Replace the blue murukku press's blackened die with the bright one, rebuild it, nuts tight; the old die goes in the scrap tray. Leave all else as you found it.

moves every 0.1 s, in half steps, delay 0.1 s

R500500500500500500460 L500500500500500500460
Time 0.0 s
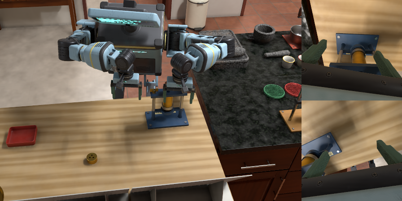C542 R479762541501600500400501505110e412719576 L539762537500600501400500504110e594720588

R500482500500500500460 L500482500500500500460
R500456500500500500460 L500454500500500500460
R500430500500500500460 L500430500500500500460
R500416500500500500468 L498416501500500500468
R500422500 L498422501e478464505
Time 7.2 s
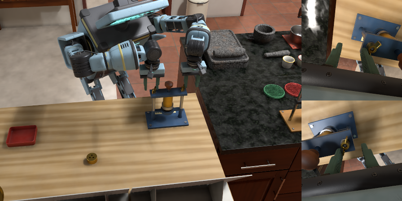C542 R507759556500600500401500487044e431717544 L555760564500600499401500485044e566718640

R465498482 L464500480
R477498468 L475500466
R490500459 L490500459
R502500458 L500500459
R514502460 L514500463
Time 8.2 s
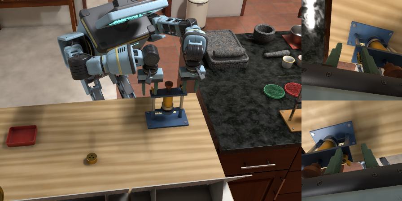C542 R508759546499600501401500487043e434719544 L556760554499600500401499485044e558721631

R504498540e503486507 L504500540
R495498542 L494498541
R483498537 L482498535
R468500523 L469498522
R460500504 L461500503
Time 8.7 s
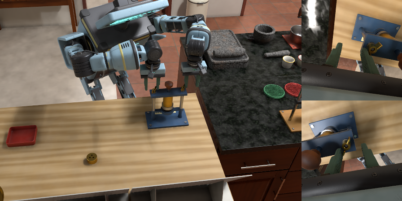C542 R507759556500600500401500487044e431717544 L555760564500600499401500485044e566719639

R459500487 L459500487
R473498473 L469500474
R488498463 L486500463
R502500458 L502500458
R509502457 L510500458
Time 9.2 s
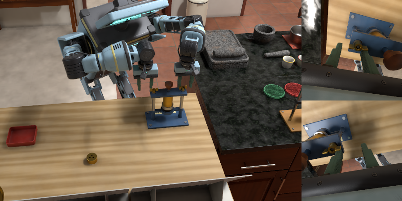C542 R501758551500600501401500486044e426718542 L549759559500600500401500485044e559720632

R521502465 L522502467
R535500483 L535502483
R541500503 L541500503
R538500518 L539500520e523492520
R525500531 L525500531
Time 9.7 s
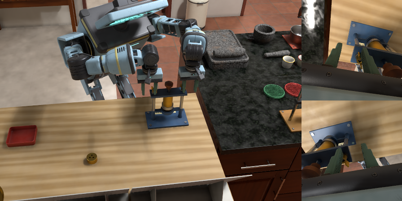C542 R507759546499600501401499487043e434719544 L555760554500600500401499485044e558721630

R508498539 L507498538
R494498541e495486504 L494498541
R484498541 L487498541
R472500530 L474498528
R462500510 L461500508
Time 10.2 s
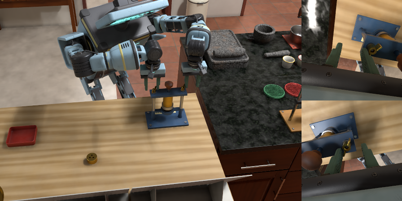C542 R508758556500600500401500487044e432717544 L556759564500600499401500485044e566718639

R462500487 L459500487
R468498472 L466500473
R483498465 L480500465
R497500461 L496500460
R509502460 L510500458
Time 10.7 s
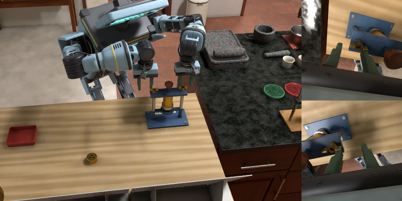C542 R501758552500600501401500486044e426718542 L548759559500600500401500485044e559719633

R519500459 L521502463
R531500475 L531502478
R540500496 L540500496
R537500517 L538498516
R527500530 L528500532
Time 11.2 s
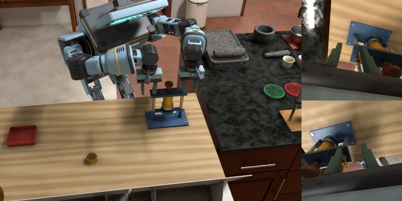C542 R507758546499600501401500487043e433719544 L555759553499600500401499485044e557721630

R513500538 L513500538
R501500540 L501498540
R487498538e488488502 L487498538
R475498533 L475498533
R464500516 L464500516
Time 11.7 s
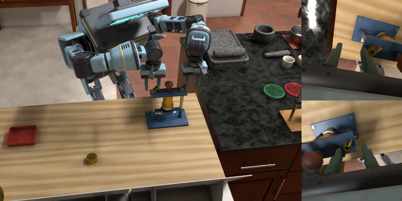C542 R508758555500600500401500487044e432717544 L556759563500600499401500485044e566719639

R459500497 L458500495e487488493
R467500478 L465500479
R481498467 L479500468
R493500472 L493500472
R499500486
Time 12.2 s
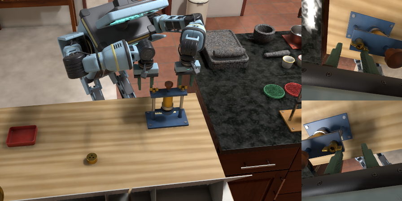C542 R501758552500600500401500487043e426718542 L549759560500600500401500485044e561718634

L502500496
hold
hold
hold
R500488510 L493488521488500497522
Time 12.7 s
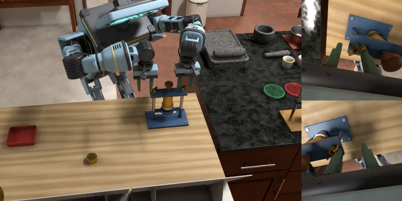C542 R501758551500600500401500487043e426718542 L549759559500600500401500485044e560718634

R498476520 L487476538473500496500
R487472516 L481480543461504496500
R471476502 L475498533453510496500
R463484492 L469516525450514499500
R464492490 L465528523448518498500
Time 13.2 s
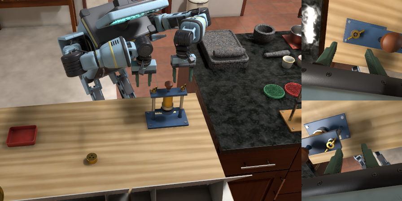C542 R496752553500600500401500487043e422715542 L544757567503595468401500489066e577717655

R471498492 L462538523445520498500
R485500497 L460540514442520498500
L458540498443516499500
L460538473447510501500
L463536453453504502500
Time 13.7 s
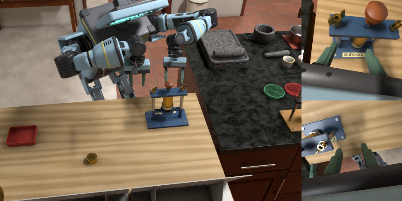C542 R492752552500600500401500487043e418716541 L534767570496566425400500505066e587731668

Re500500500 L473534447468502502500e502582460
L486530447486502501500
L498520463494500499500
hold
hold
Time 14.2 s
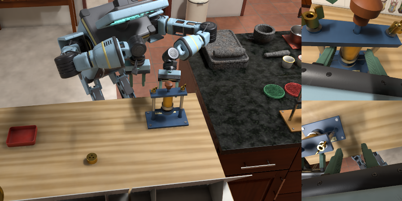C542 R492752552500600500401500487043e418716541 L529774558495550413400500506066e586744660

hold
L499508486
L498516471
L498518468
L499514473
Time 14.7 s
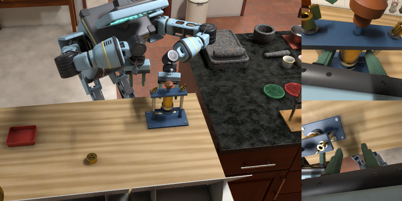C542 R492752552500600500401500487043e418716541 L529776554495550413400500506066e585745656

L500508484
hold
hold
L498500501500500500460
L500500500500500500460
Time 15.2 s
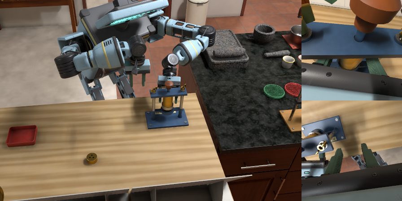C542 R492752552500600500401500487043e418716541 L529777551495550413400500506066e584746655

L500500500500500500460
L500500500500500500460
L500498500500500500490
L500488500500500500490
L500478500500500500490
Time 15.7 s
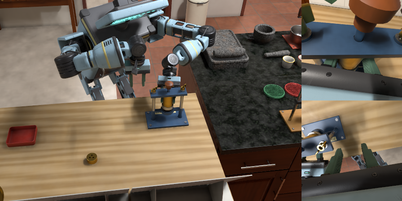C542 R492752552500600500401500487043e418716541 L529777551495550414400500506047e584746655

L500476500
hold
L500482503
hold
hold
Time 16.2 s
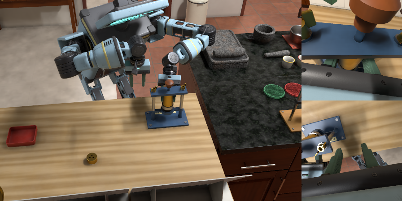C542 R492752552500600500401500487043e418716541 L529775551495550414400500506047e584744655

hold
hold
hold
L498492504
L498490504
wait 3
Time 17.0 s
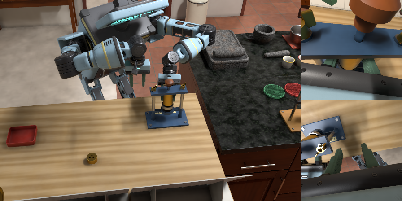C542 R492752552500600500401500487043e418716541 L529774551495550414400500506047e584744655

L498474501
L500454503
L498450504
L497464512
L495478532
R501500502500502500500 L494488553
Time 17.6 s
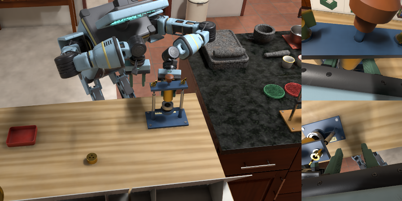C542 R492752552500600500401500487043e418716541 L528766553495550414400500506047e584739657

R515500503500510500500 L499500562
R532500502500520500500 L509510557
R544502501498530501500e540486514 L537532540498502501500e522520557
R550504498498534501500e526488513 L563552524500506500500e524530568
R554504500499534498500e547490517 L579566519500508500500e520536573
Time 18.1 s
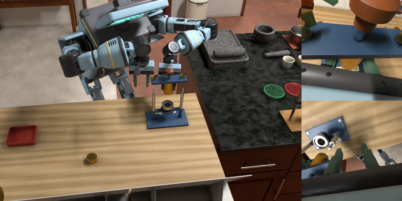C542 R499752552499600500400499504043e426714544 L533771566493550413400500508047e590743671

R554504500500536500530 L582566516498506501500e516532572
R552504502500536500500 L582568519500506500500
R555502505499534498500 L581564518499506498500
R559506507499534498500 L579564516497506500500
R563508508499534498500 L574560515498506501500
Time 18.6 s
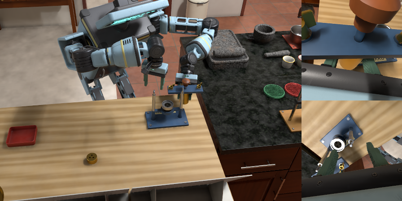C542 R514753552499600500407499536073e441713550 L555791570488550414401500515047e593751687

R560512508499532498500 L561546513500504500500
R555520508500530500500 L542530510
R539536507500522500500 L521510507497502500500
R525552506499512498500
R511566501499506498500 L498490501
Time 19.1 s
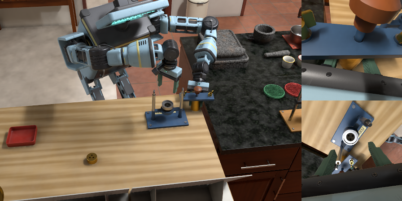C542 R529760554499600501419499559073e453717555 L567802572484550415402500518047e593751690

R501574502
R498568501
R498554501
R497530500
R498510501
